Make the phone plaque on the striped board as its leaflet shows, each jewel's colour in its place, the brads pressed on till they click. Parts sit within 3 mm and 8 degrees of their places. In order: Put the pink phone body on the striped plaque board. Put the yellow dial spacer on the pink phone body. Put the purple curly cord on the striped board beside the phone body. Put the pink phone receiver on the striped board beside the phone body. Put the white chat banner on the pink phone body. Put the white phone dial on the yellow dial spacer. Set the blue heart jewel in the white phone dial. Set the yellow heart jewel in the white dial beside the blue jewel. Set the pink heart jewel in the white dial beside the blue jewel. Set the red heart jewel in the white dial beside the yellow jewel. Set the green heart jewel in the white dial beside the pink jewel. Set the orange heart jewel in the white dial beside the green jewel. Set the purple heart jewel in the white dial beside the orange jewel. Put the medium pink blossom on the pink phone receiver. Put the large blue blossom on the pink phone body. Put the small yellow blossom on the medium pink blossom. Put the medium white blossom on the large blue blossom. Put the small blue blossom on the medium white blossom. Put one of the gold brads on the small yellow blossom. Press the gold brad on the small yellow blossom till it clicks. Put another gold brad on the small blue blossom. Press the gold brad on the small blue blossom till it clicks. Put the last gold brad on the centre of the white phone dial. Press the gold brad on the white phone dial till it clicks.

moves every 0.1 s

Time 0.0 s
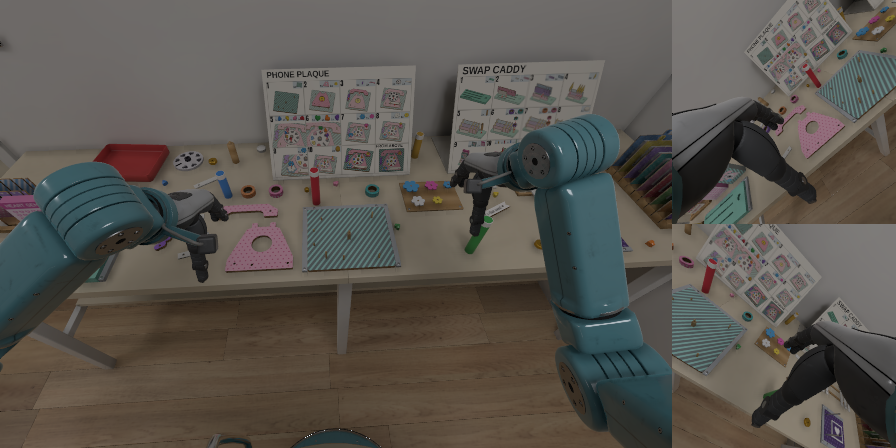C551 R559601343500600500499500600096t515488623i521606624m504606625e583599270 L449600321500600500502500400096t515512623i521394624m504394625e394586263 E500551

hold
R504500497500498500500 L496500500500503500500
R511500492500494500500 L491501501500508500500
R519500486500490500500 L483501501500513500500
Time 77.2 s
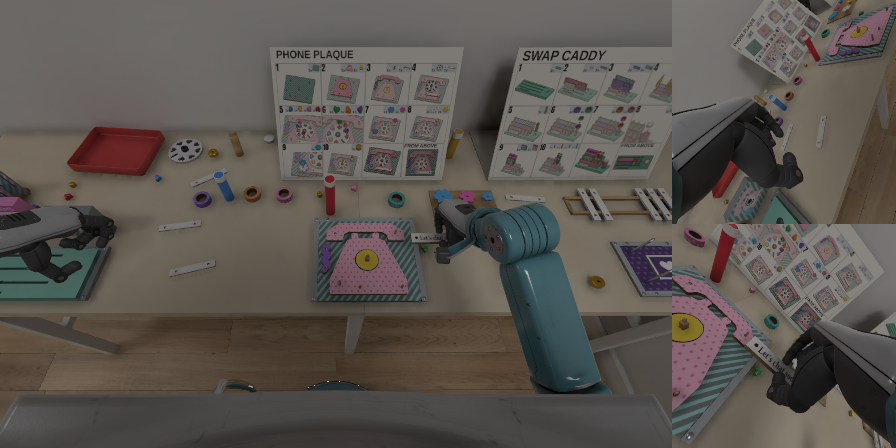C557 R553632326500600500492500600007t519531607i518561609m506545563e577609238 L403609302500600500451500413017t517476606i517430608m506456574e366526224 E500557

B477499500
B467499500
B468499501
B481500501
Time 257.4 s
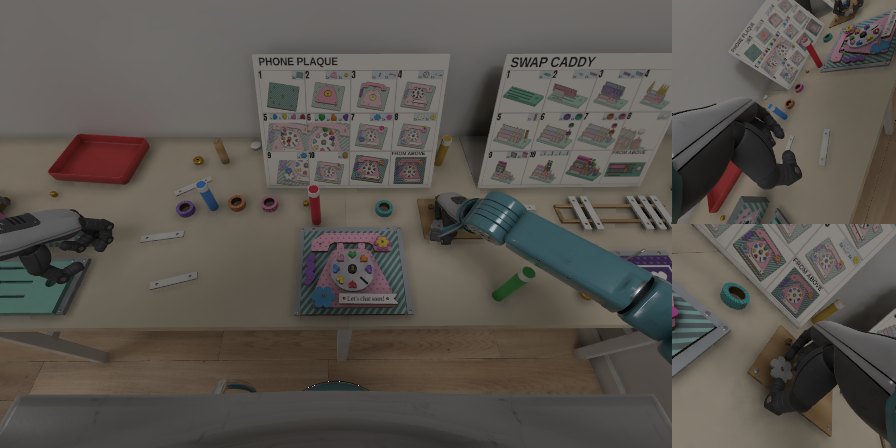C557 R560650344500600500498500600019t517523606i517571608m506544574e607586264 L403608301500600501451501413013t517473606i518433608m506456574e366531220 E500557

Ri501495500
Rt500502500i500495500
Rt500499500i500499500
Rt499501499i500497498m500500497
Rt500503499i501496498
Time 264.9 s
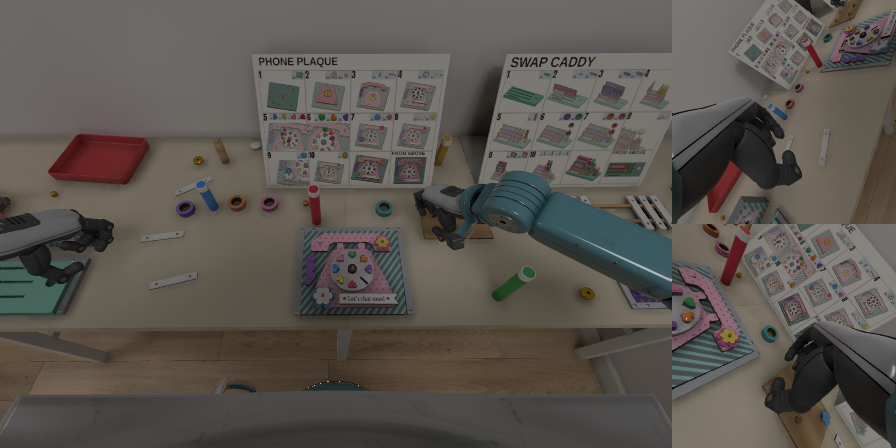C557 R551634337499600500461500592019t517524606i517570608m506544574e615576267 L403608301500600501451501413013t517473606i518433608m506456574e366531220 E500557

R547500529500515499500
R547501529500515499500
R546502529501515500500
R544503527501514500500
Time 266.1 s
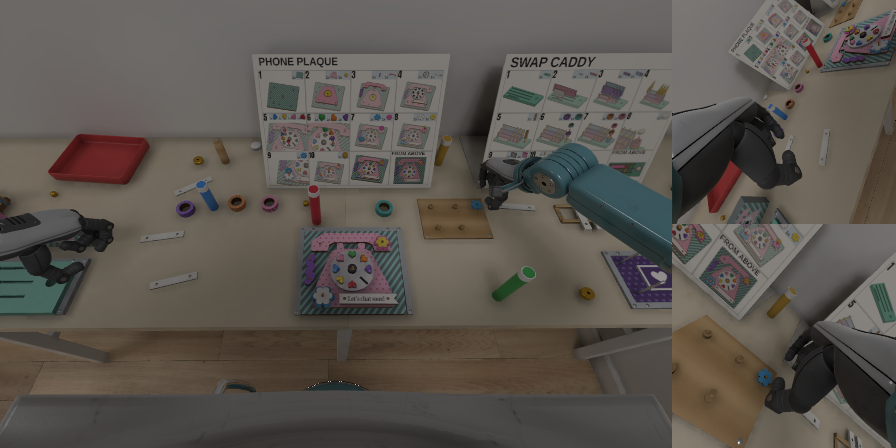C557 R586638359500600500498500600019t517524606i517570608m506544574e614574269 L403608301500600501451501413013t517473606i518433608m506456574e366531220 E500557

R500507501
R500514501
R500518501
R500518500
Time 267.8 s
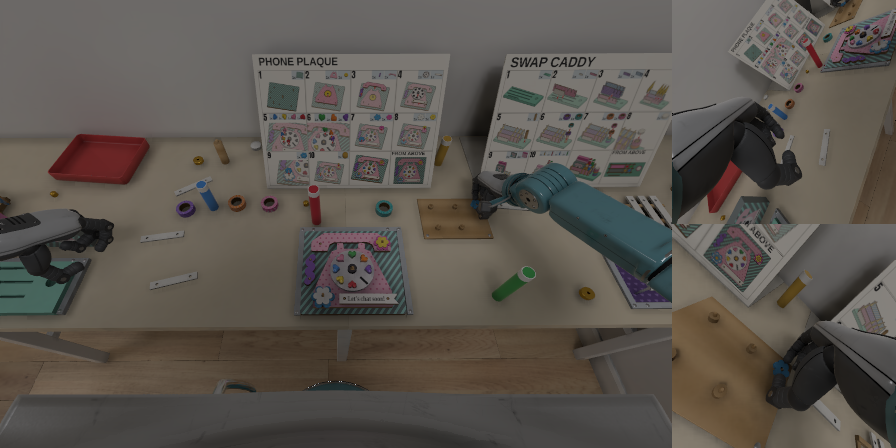C557 R586649359500600500498500600011t518528606i518564608m506544574e610579270 L403608301500600501451501413013t517473606i518433608m506456574e366531220 E500557

Rt500496500i501495500
Rt499500499i500499499m500500499
Rt500503498i500498498m500500497
Rt500503499
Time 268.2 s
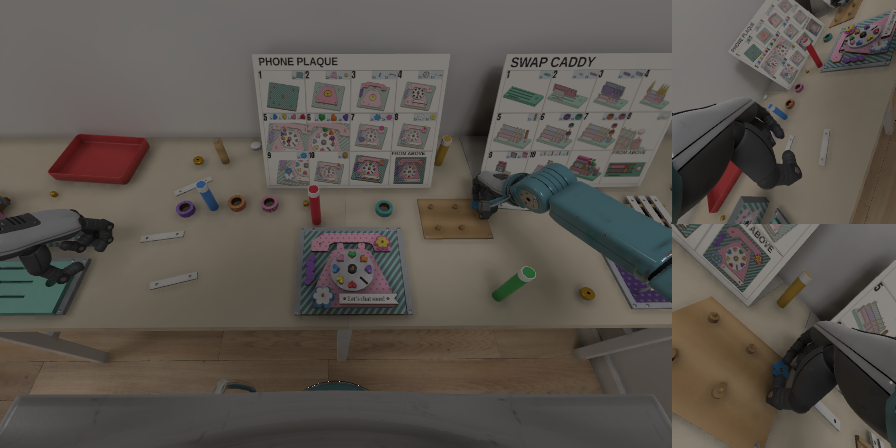C557 R586649359500600500498500600011t517527606i518563608m506544573e610579270 L403609301500600501451501413013t517473606i518433608m506456574e366531220 E500557

Rt501504499i501496498m500500497
Ri501494498m500500497
Rt500504499m500500497
R500501500m500500497
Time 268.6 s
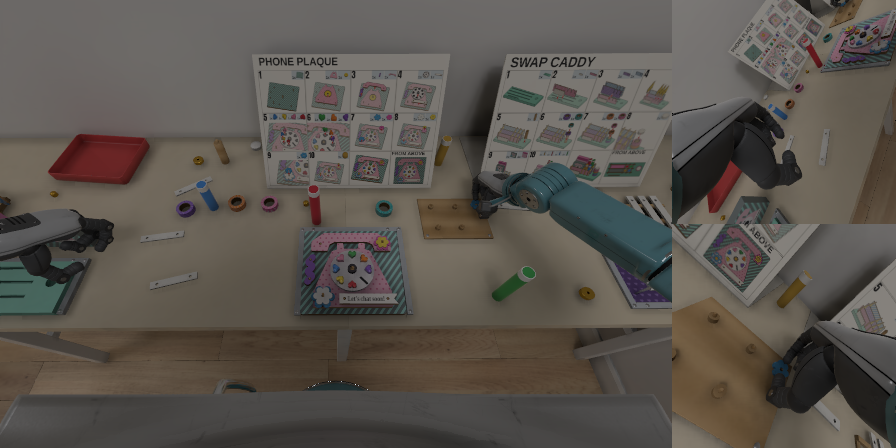C557 R586649359500600500498500600011t518528607i518563608m507544569e610579270 L403609301500600501451501413013t517473606i518433608m506456574e366531220 E500557

R500499500
R500494500m500500497
R497487498500499500500e507492500
R491480495500497500500t499504497m500500497
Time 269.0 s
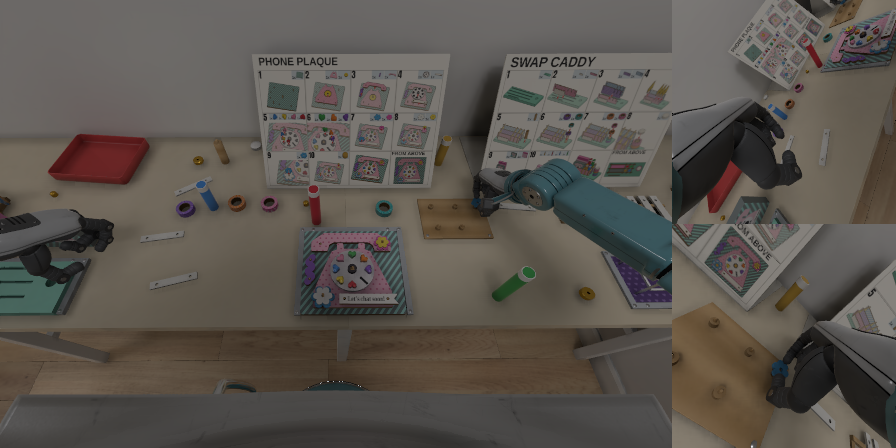C557 R585645359500600500497500600011t518528607i518563608m507544566e612577270 L403608301500600501451501413013t517473606i518433608m506456574e366531220 E500557

R481479489500494500500
R470483481500490500500m500501498
R461489475499487500500
R455492472499485500500
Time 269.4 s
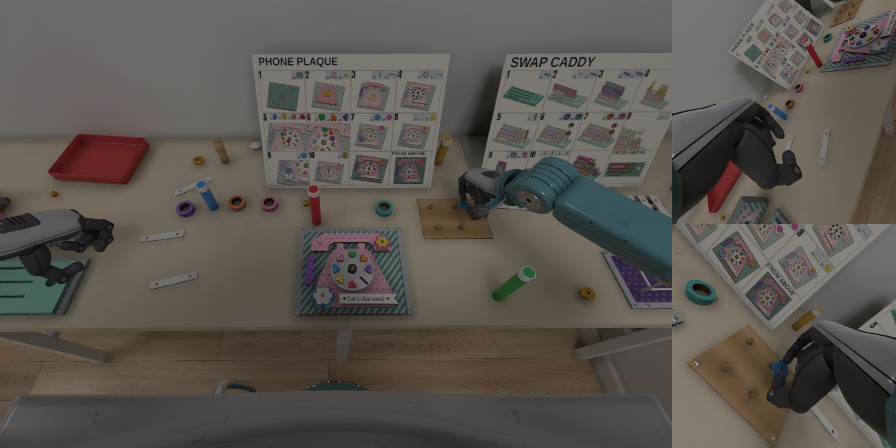C557 R571639350500600500482500598011t518529607i518563608m507545564e615575267 L403608301500600501451501413013t517473606i518433608m506456574e366531220 E500557

R453494472500484500500
R453495471500484501500
R453496471499484501500
R453497471499484500500
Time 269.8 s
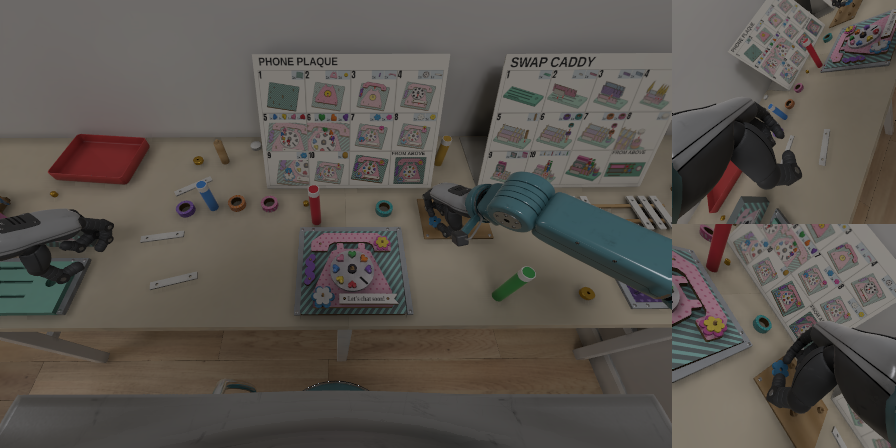C557 R551637337500600500459500591011t518529607i518563608m507545564e614577266 L403608301500600501451501413013t517473606i518433608m506456574e366531220 E500557

R453498471500485500500e491507505
R453499471500485501500e489508507
R453499471500484501500
R453499471500484500500
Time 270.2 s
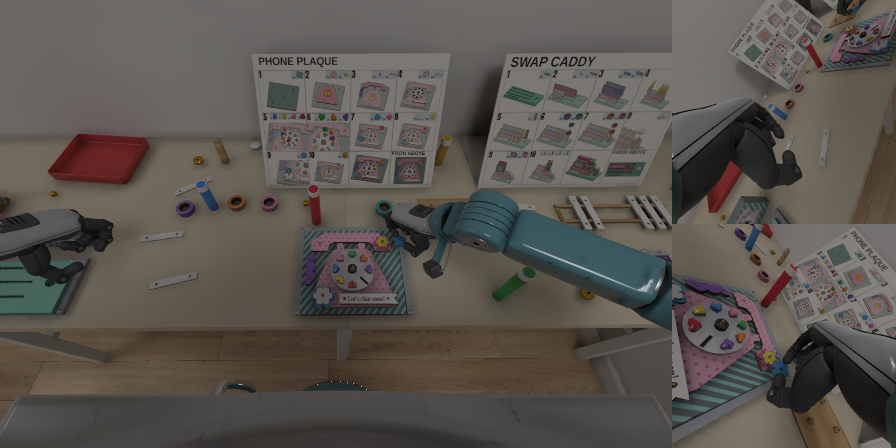C557 R531636325500600501439499580011t518529607i518563608m507545564e610581268 L403608301500600501451501413013t517473606i518433608m506456574e366531220 E500557

R453499471500484500500
R452500471499484500500
R453501471499484500500
R453502472500485500500
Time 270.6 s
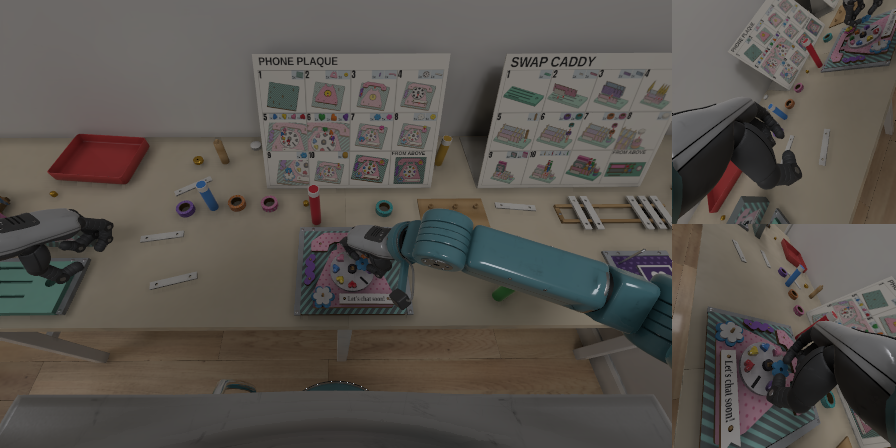C557 R511636312500600500423500563011t518529607i518563608m507545564e600587272 L403608301500600501451501413013t517473606i518433608m506456574e366531220 E500557

R456504473500486501500
R462505476500487501500e475508509
R470508481500490500500
R478511487500493500500
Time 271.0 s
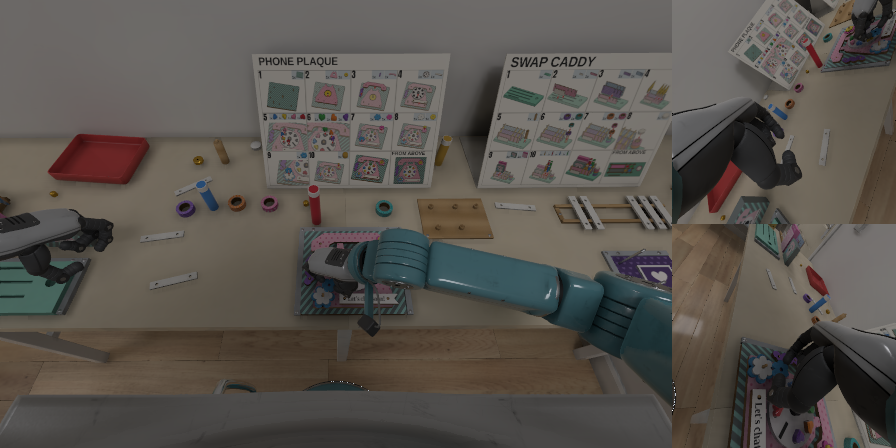C557 R496639302500600500413500549011t518529607i518563608m507545564e589591275 L403608301500600501451501413013t517473606i518433608m506456574e366531220 E500557

R487510492499496500500
hold
R500501499
R500500500500500501500
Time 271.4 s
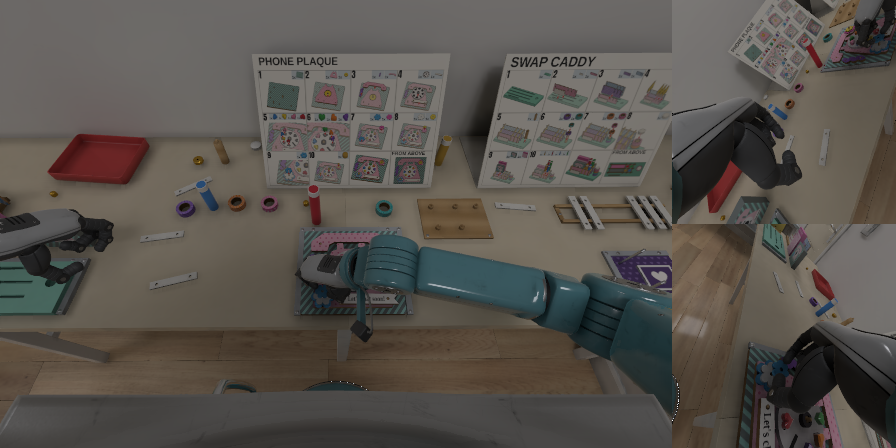C557 R494641301500600500412500547011t518529607i518563608m507545564e586592275 L403608301500600501451501413013t517473606i518433608m506456574e366531220 E500557

R500500500
hold
R500501500
R500503500
R499505500500501500500
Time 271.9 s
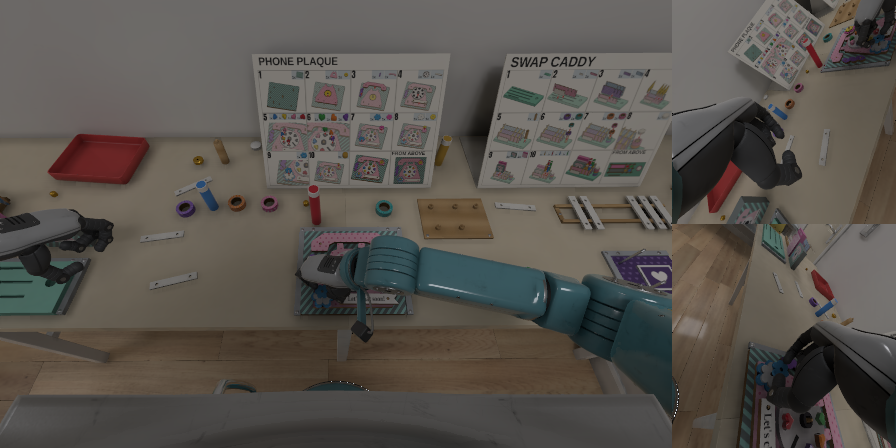C557 R494642301499600500412499547011t518529607i518563608m507545564e587592275 L403608301500600501451501413013t517473606i518433608m506456574e366531220 E500557

R499506500
R500505500
R500504500
R500505500
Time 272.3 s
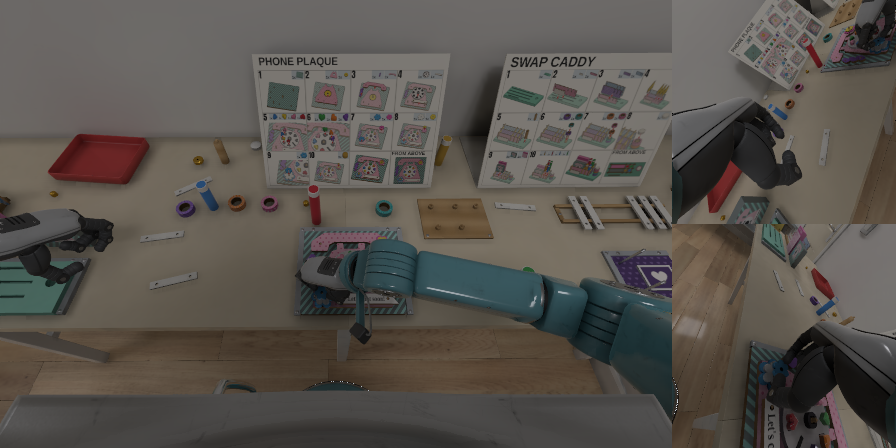C557 R493643301499600500412499548011t517529607i518564608m507545564e586593274 L403608301500600501451501413013t517473606i518433608m506456574e366531220 E500557

R500507500
R500500500
R501499500
hold
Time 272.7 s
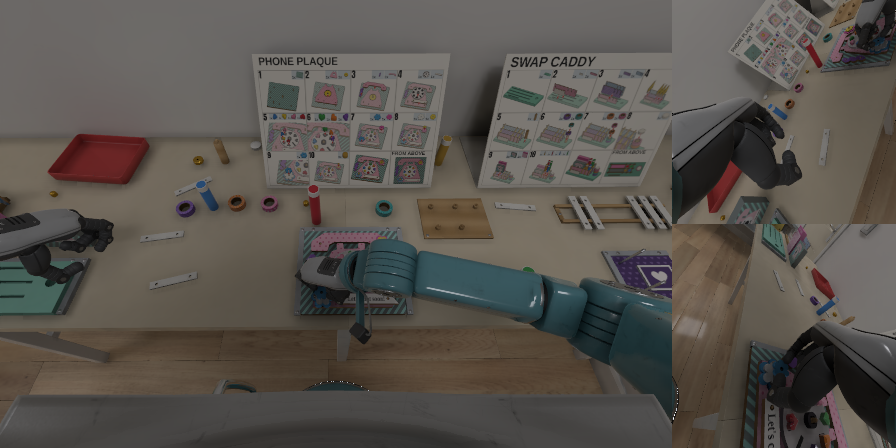C557 R493643301499600500412499548011t517529606i518564608m507545564e586593274 L403608301500600501451501413013t517473606i518433608m506456574e366531220 E500557

R500500500
hold
hold
R500497500
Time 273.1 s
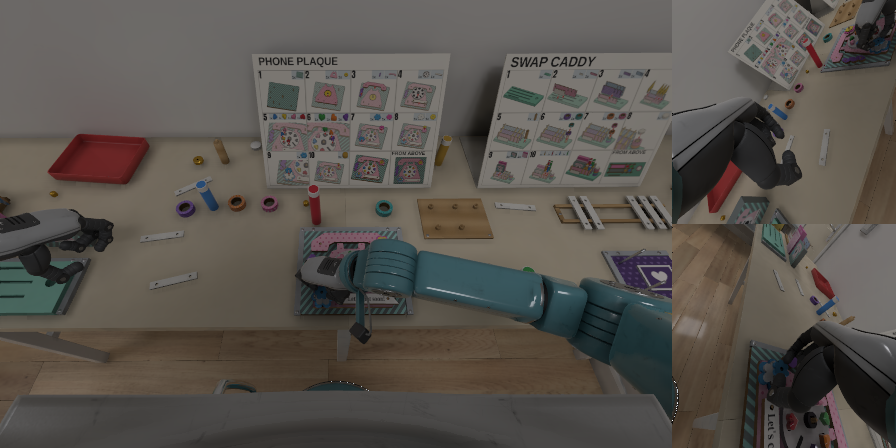C557 R493643301499600500412499548011t517529606i518564608m507545564e586593274 L403608301500600501451501413013t517473606i518433608m506456574e366531220 E500557

R501495500
R501496500
R500498500
hold
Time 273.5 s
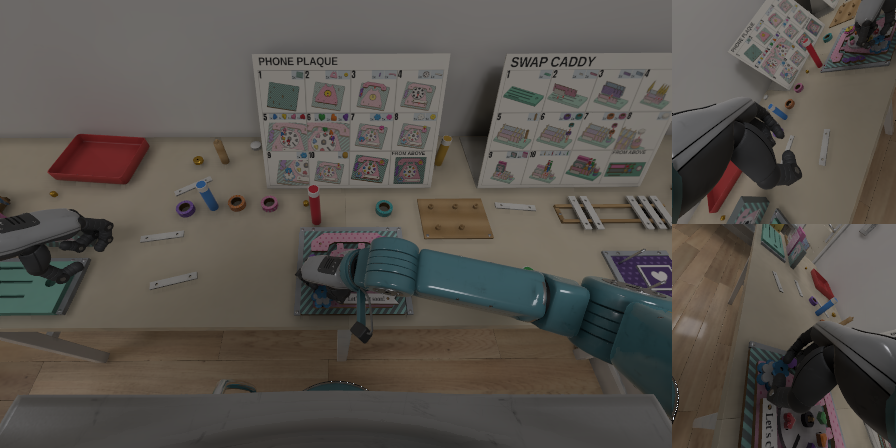C557 R494642301499600500412499548011t517529606i518564608m507545564e587593275 L403608301500600501451501413013t517473606i518433608m506456574e366531220 E500557

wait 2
R500501500
R500502500
R500504499
R500505499
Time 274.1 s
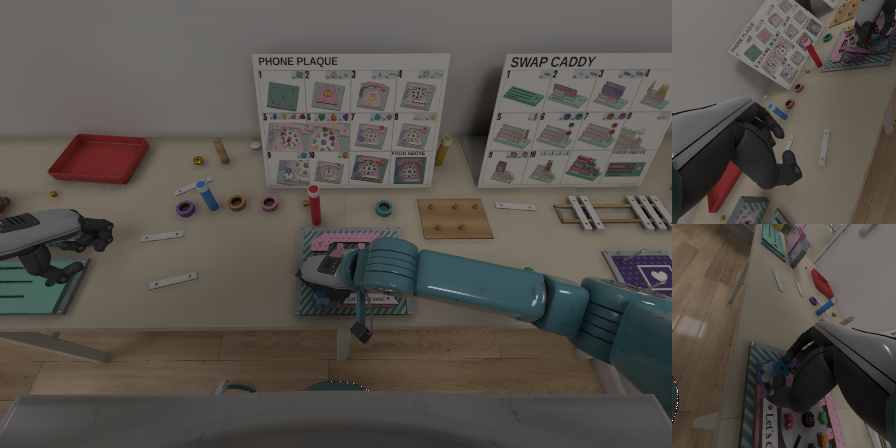C557 R494643301499600500412499548011t517529606i518564608m507545564e587593274 L403608301500600501451501413013t517473606i518433608m506456574e366531220 E500557

R500505500
R500504500
R500505500
R500507500
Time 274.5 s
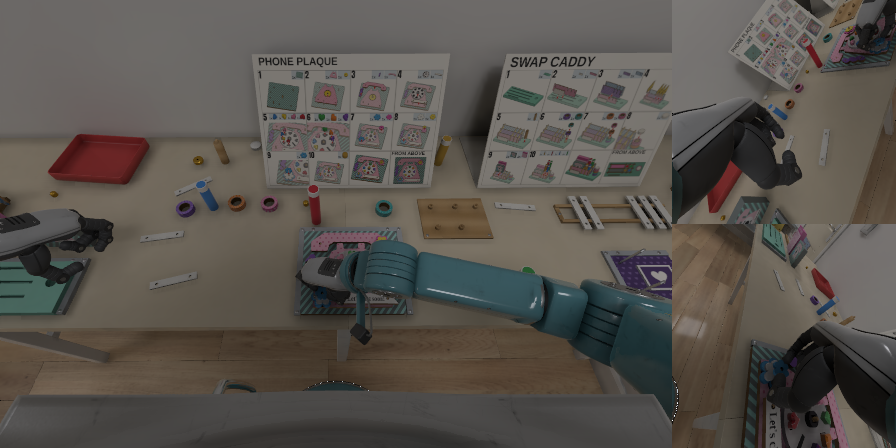C557 R494644301499600500412499548011t517529606i518564608m507545564e586593274 L403608301500600501451501413013t517473606i518433608m506456574e366531220 E500557

R500499500
hold
hold
hold
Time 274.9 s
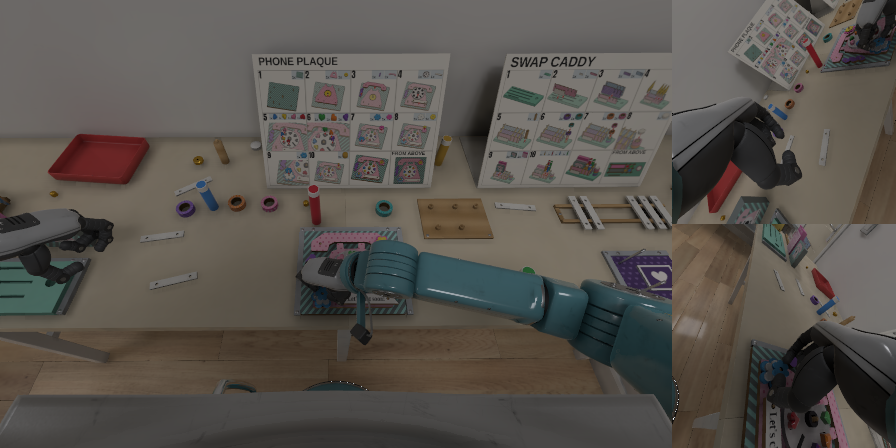C557 R494644301499600500412499548011t517529607i518564608m507545564e586593274 L403608301500600501451501413013t517473606i518433608m506456574e366531220 E500557

hold
hold
hold
R499502501
R499503501
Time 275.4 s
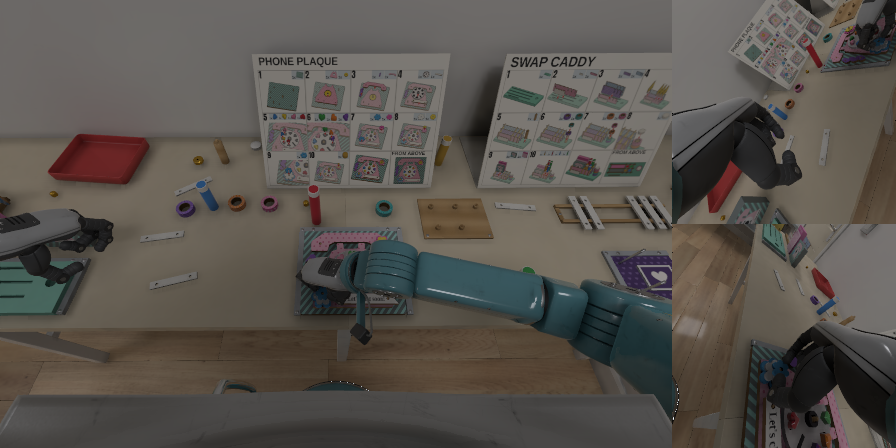C557 R494644301499600500412499548011t517529607i518564608m507545564e586593274 L403608301500600501451501413013t517473606i518433608m506456574e366531220 E500557

R499504500
R499505500
R499505500
hold
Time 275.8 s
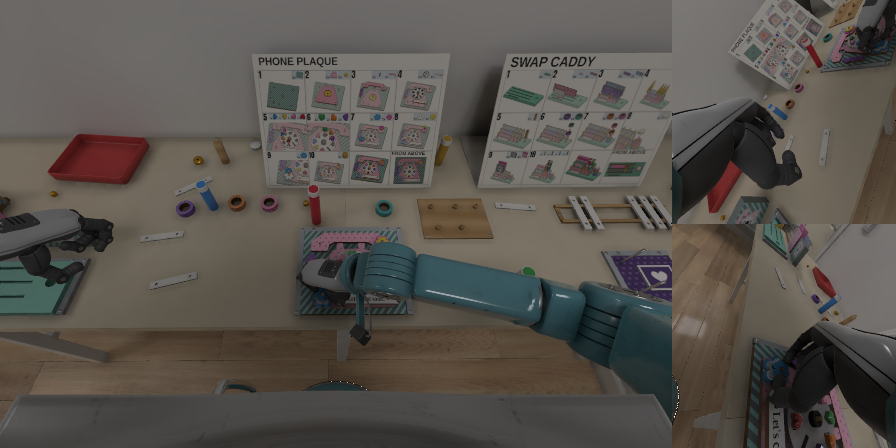C557 R494646301499600500412499548011t517529607i518564608m507545564e586594274 L403608301500600501451501413013t517473606i518433608m506456574e366531220 E500557

hold
Rt499503498m500500499
Rt499501499i500497499
Rt500499500i500501500m500500501
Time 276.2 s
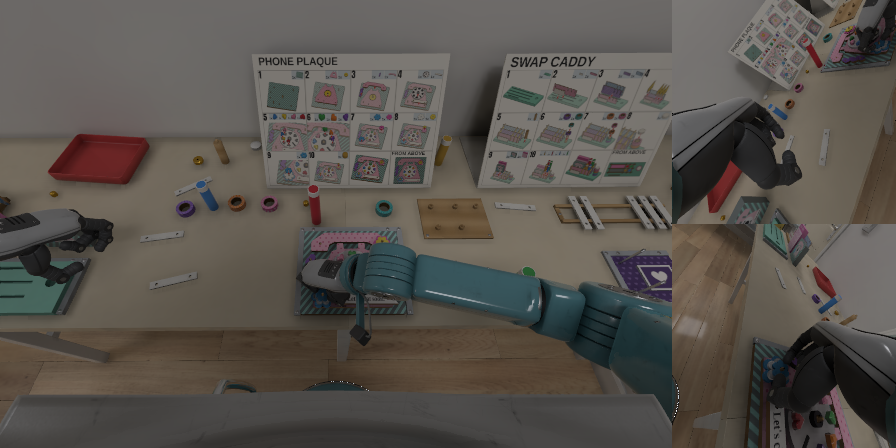C557 R494646301499600500412499548011t517529607i518564608m507545563e586594273 L403608301500600501451501413013t517473606i518433608m506456574e366531220 E500557

Rm500500501
Rt500498500i500503500
Rt500497500i500503500
Rt500496500i499505500m500500501
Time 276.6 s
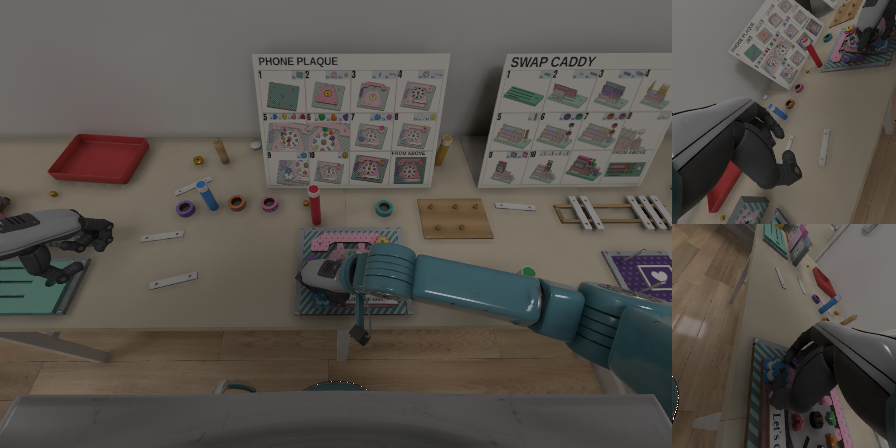C557 R493646301499600500412499548014t517527607i518566608m507545564e586594273 L403608301500600501451501413013t517473606i518433608m506456574e366531220 E500557

Rm500499505
Rt500499500m500500506
Rm500500506
Rm500500505
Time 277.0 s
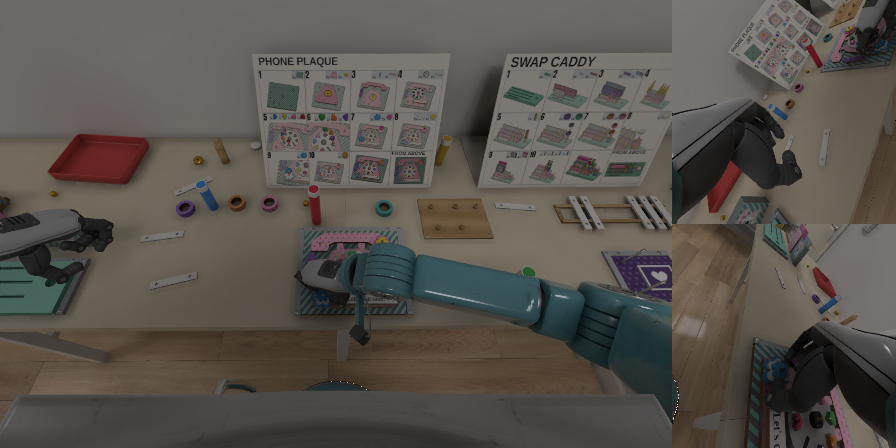C557 R493646301499600500412499548018t517524607i517570608m507544569e586594273 L403608301500600501451501413013t517473606i518433608m506456574e366531220 E500557

R500497500i500500499m500499504 L505500504
R501491500 L513500510500501500500
R505483502 L522502517500503500500
R511476503500501500500m500500501 L530505523500504500500
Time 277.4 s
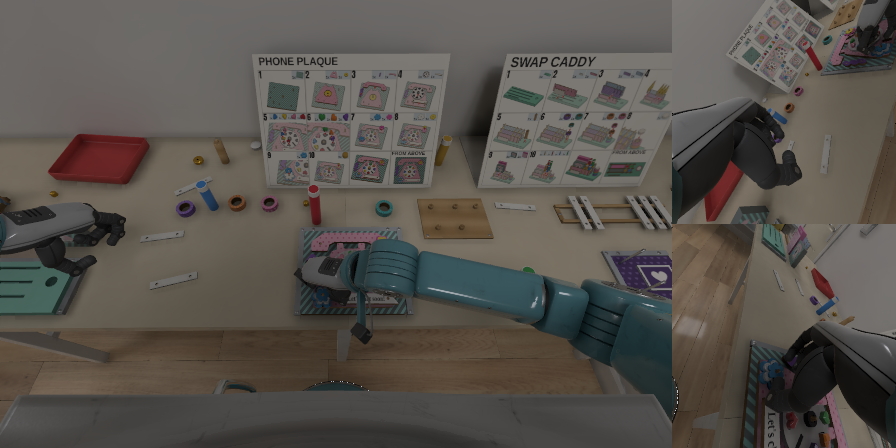C557 R494642301499600500412499548018t517524607i517570607m507543573e587593274 L408609305500600500450501414013t517473606i518433608m506456574e365533226 E500557

R525473506500503500500 L537508529500504500500
R539473509500505500500 L543510534500504500500
R551476510499506500500 L546512536500504500500
R556478510499506500500 L547513536500505500500
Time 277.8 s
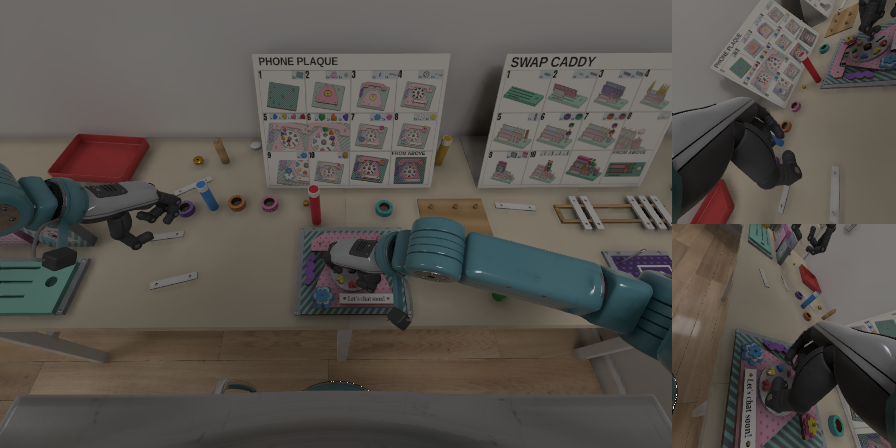C557 R509631305499600500416499553018t517524607i517570607m506544574e601586273 L426613319501600500444500417013t517473606i518433608m506456574e367543247 E500557

R559481510500507499500 L547513536501505500500
R560483509500508499500 L547514536501505500500e526520552
R560484507500508500500 L547514536501505500500e531517551
R561485506500508500500 L547514536501505500500
